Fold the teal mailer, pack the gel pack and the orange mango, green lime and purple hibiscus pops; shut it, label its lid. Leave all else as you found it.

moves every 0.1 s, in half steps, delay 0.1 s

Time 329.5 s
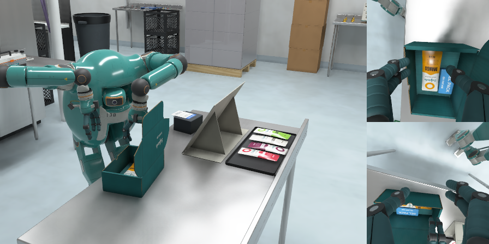C522 R408658618511599500505500600067t500457645i512541647m488541647e328597606 L454666616493600502595507469067t500543645i512459647m488459647e496599679

R548504549496456505500 L531490601501508498500e568472563
R549506548498456506500 L549494594501508498500e568480570
R549504546499456504500 L564494587501508498500e566488575
R547506547499456504500 L572496584501508498500e564490583
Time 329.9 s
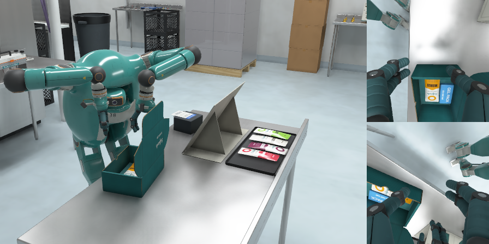C522 R419659629507600501472501596067t500457645i512541647m488541647e346599599 L461663637495600501593505463067t500543645i512458647m488458647e512592693

R546504549499456504500 L575496581501506498500e559490590
R546506549498456506500 L577498581501506498500e555498595
R549504548498456506500 L579496580501508496500e548496601
R549504548499456504500 L577496581501508496500e541498604
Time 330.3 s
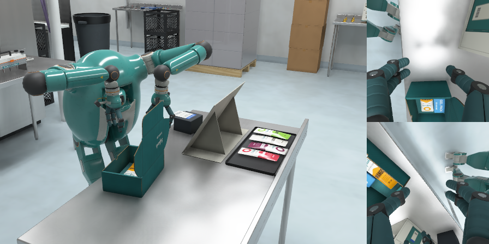C522 R427660638504600501445501584067t500457645i512541647m488541647e365601597 L475663653496600500591503459067t500543645i512458647m488458647e525590713

R547504547499458504500 L575496581499508497500e532498610
R536504536499466504500 L577496581499508497500e524500611
R517502519 L578496579501508496500e517504612
L558496562e507504586
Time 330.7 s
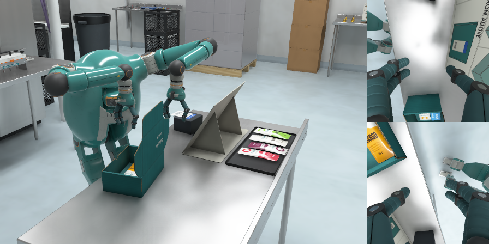C522 R438661649499600500420499560067t500457645i512541647m488541647e382602599 L494662673499600500588501453067t500543645i512458647m488458647e533590737

L526498529501502498500e502502541
L505500504e499496508
Le499498496
hold
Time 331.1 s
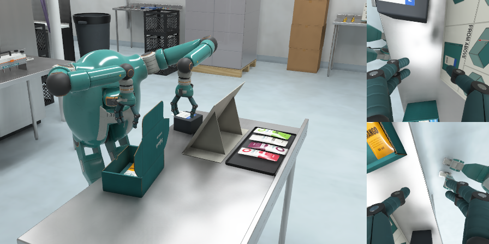C522 R439661649500600500419500559067t500457645i512541647m488541647e383602600 L502661681500600500587500451067t500543645i512458647m488458647e533590748

hold
hold
hold
B498502499
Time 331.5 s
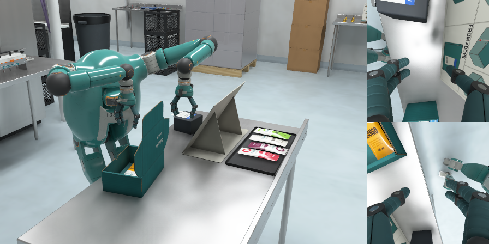C522 R439661649500600500419500559067t500457645i512541647m488541647e383602600 L502661681500600500587500451067t500543645i512458647m488458647e533590748

B496504497
B494507495
B493509493
B491511491
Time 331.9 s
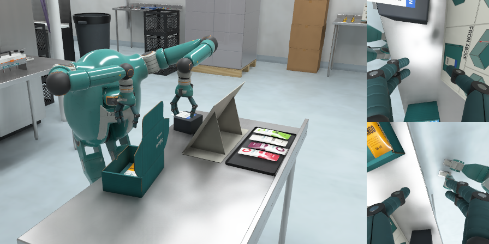C522 R438661651500600500420500560067t500457645i512541647m488541647e382602602 L502661683500600500586500450067t500543645i512458647m488458647e534590749

B488513489
B486516488
B485518487
L501500503 B484520485
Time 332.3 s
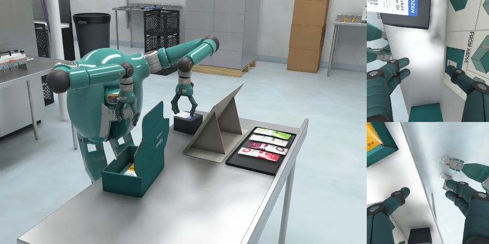C522 R438661657500600500422500562067t500457645i512541647m488541647e380602610 L502661686500600500585500447067t500543645i512458647m488458647e536590752

B482521483
B480523482
B478526481
B477528479
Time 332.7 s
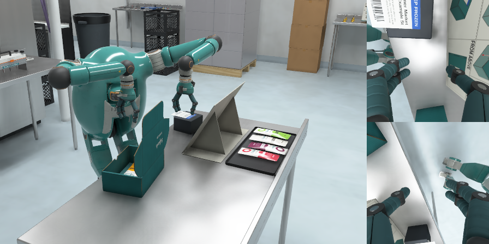C522 R437661667500600500425499566067t500457645i512541647m488541647e377602623 L503661693500600500582500443067t500543645i512458647m488458647e540590757

B476529478
B475530477
B473532476
B472534474
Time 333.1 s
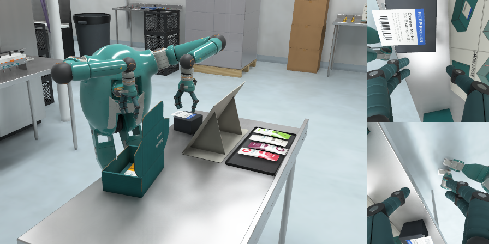C522 R437661682500600500430500571067t500457645i512541647m488541647e374602640 L505661703500600500578500437067t500543645i512458647m488458647e546590764

B471535473
B470536473
B469537472
B468538471
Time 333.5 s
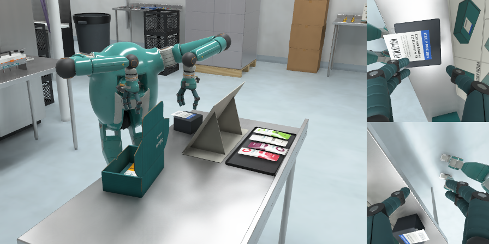C522 R439661699500600500436500577067t500457645i512541647m488541647e372602662 L508661714500600500572500431067t500543645i512458647m488458647e554590771

B468539470
B468540470
B467540470
B466541469
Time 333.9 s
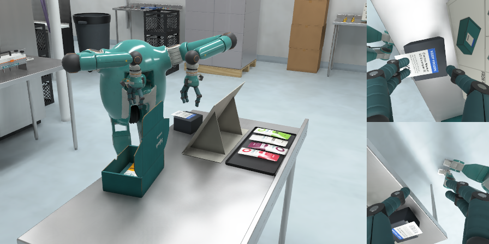C522 R442661717500600500443500582067t500457645i512541647m488541647e372602686 L512661726500600500566500425067t500543645i512458647m488458647e563590778

B466541469
B466541469
B466541469
B466542468
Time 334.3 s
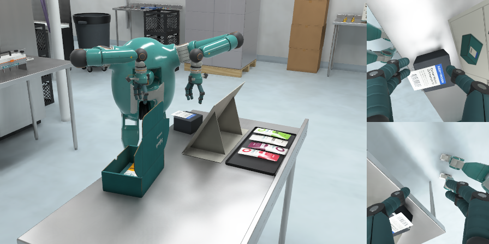C522 R446661733500600500450500587067t500457645i512541647m488541647e375602711 L517661737500600500559500420067t500543645i512458647m488458647e573590785

B466542469
B466541469
B467540469
B467539470
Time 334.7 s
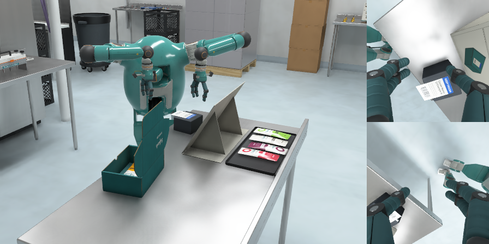C522 R454661754500600500460500592067t500457645i512541647m488541647e380602736 L525661750500600500550500414067t500543645i512458647m488458647e584590791

B468539471
B468538471
B469537472
B470536473
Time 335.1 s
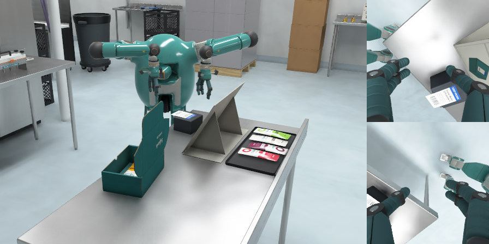C522 R461661770500600500468500595067t500457645i512541647m488541647e386602760 L532661760500600500542500409067t500543645i512458647m488458647e595590795

B471535473
B472534474
B473533475
B474531477
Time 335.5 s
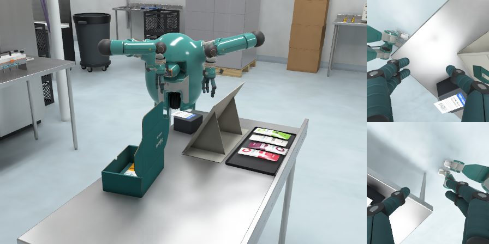C522 R470661784500600500476500597067t500457645i512541647m488541647e394602780 L539661768500600500535500406067t500543645i512458647m488458647e605590799

B476529478
B477527479
B478525480
B480524482
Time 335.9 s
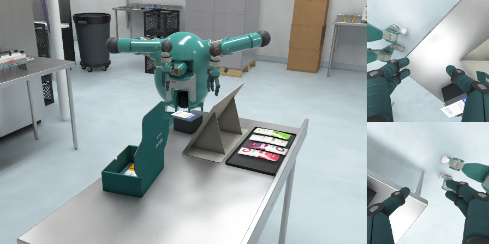C522 R477661794500600500482500598067t500457645i512541647m488541647e402602797 L545661774500600500529500404067t500543645i512458647m488458647e613590801

B482522484
B483520485
B485518486
B487516488
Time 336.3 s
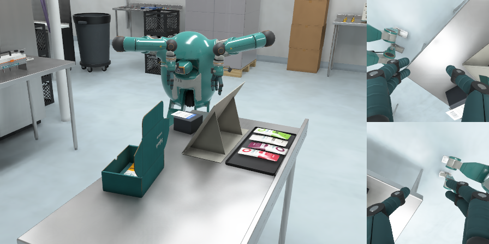C522 R484661803500600500487500599067t500457645i512541647m488541647e409602809 L551661779500600500524500403067t500543645i512458647m488458647e620590802

B489513490
B490511491
B492509493
B494507495
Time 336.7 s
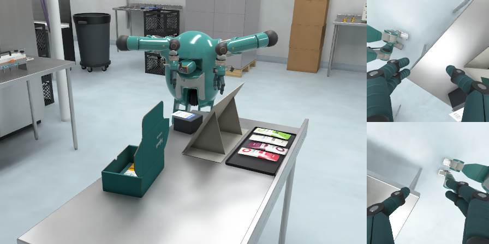C522 R488661808500600500490500600067t500457645i512541647m488541647e413602816 L554661782500600500521500402067t500543645i512458647m488458647e624590803

B496504497
B498502498
hold
hold
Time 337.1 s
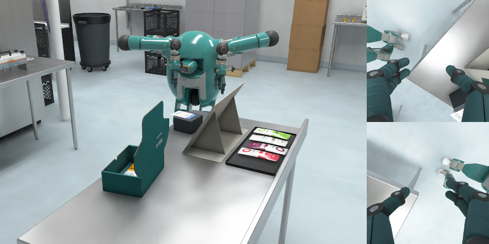C522 R489661809500600500491500600067t500457645i512541647m488541647e415602819 L555661782500600500520500402067t500543645i512458647m488458647e626590803

hold
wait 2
B500501499
B500503498
B500505497
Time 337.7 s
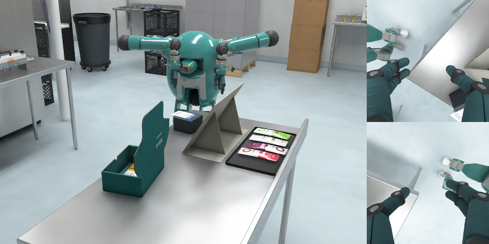C522 R489661809500600500491500600067t500457645i512541647m488541647e415602819 L555661782500600500520500402067t500543645i512458647m488458647e626590803

B500507496
B499510495
B499512494
B500513493
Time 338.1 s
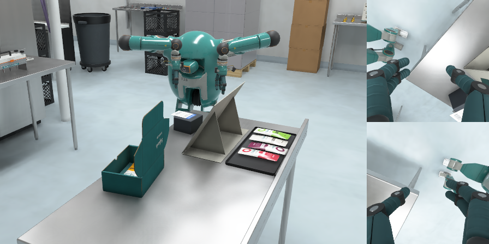C522 R490661809500600500492500600067t500457645i512541647m488541647e417602820 L556661781500600500519500402067t500543645i512458647m488458647e628590801

B500515492
B499517491
B499519489
B499521488
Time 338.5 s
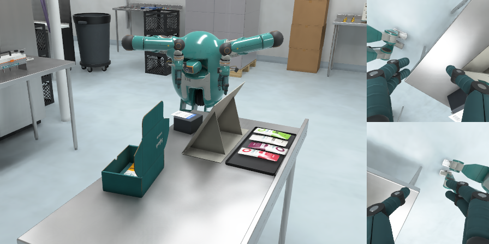C522 R495661808500600501495499600067t500457645i512541647m488541647e422602821 L560661779500600500517500401067t500543645i512458647m488458647e632590797

B500522488
B500524487
B499526486
B499528485
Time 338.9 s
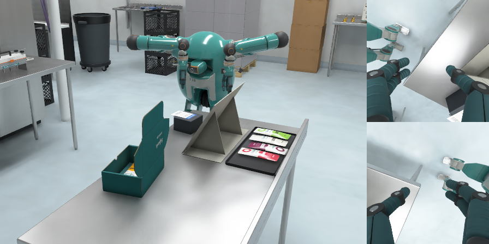C522 R502661808500600500499500600067t500457645i512541647m488541647e429602823 L565661776500600500513500401067t500543645i512458647m488458647e638590791

B499529484
B499530483
B499531483
B499533482
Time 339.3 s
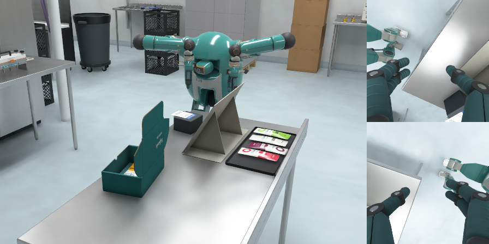C522 R509661807500600500503500600067t500457645i512541647m488541647e438602825 L572661772500600500509500400067t500543645i512458647m488458647e645590784

B499534481
B499535481
B500536480
B500537480
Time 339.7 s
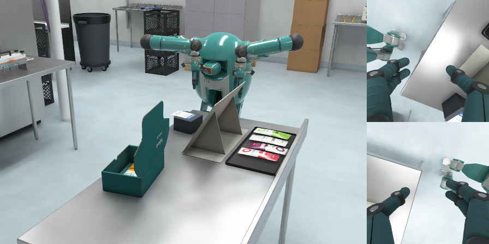C522 R519661805500600500508500600067t500457645i512541647m488541647e449602827 L579661767500600500503500400067t500543645i512458647m488458647e654590774

B499538479
B499539479
B499539478
B499539478
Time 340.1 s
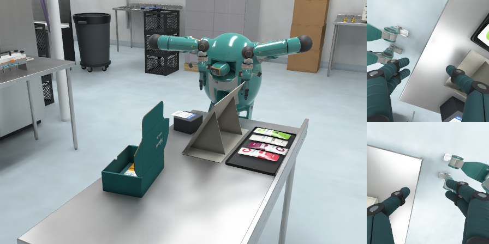C522 R530661801500600500515500599067t500457645i512541647m488541647e461602828 L587661760500600500497500400067t500543645i512458647m488458647e662590762

B499540478
B499541478
B499541478
B499540478
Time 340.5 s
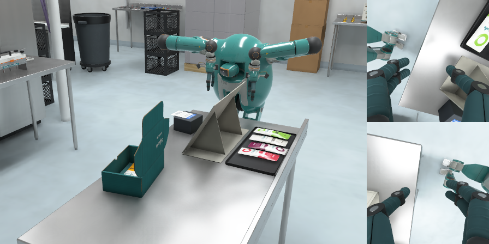C522 R542661797500600500522500598067t500457645i512541647m488541647e475602829 L597661752500600500489500401067t500543645i512458647m488458647e671590750

B499540478
B499540478
B500541478
B500540478
